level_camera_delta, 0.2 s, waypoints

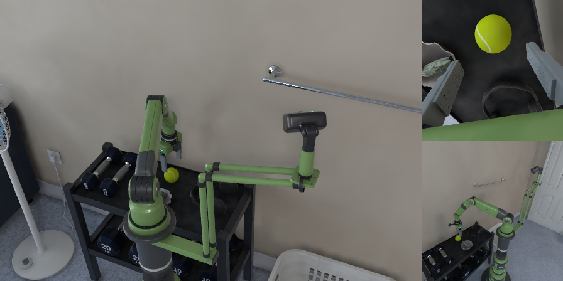R -216 1385 1578, -3 100 1, 56 0 83, 88. Camera 2117, -2 63 78, 100 3 0

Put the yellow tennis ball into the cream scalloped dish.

R497512505501497500500
